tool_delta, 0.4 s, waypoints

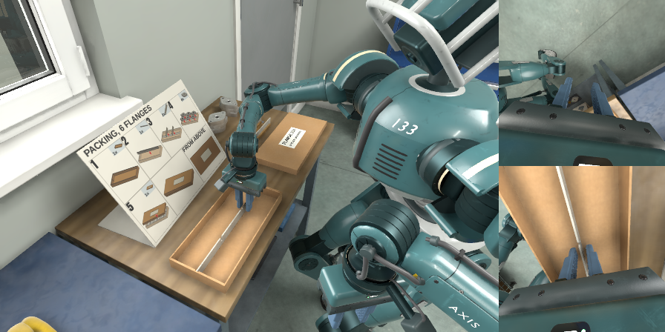R -11 649 623, 0 100 -1, -89 1 45, 18. L 159 499 236, 0 100 0, -98 0 -21, 36. Base. Camera 679, 0 63 78, 100 0 0

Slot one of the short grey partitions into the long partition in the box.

R499500478500500500500 L500500500 B500500500
